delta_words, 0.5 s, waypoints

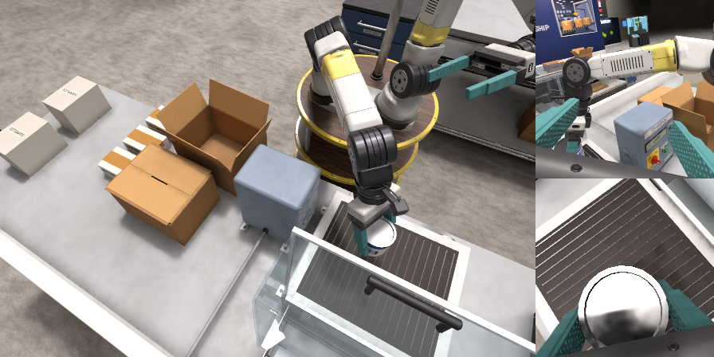R 228 690 289, 21 93 -29, -81 0 -59, 77. L 380 451 545, -94 18 -31, -23 34 91, 110. Camera 928, -3 83 56, 100 4 0

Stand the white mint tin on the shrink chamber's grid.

R right 42 down 76 near 37 ccw 3 close 10 L right 0 tipaway 0
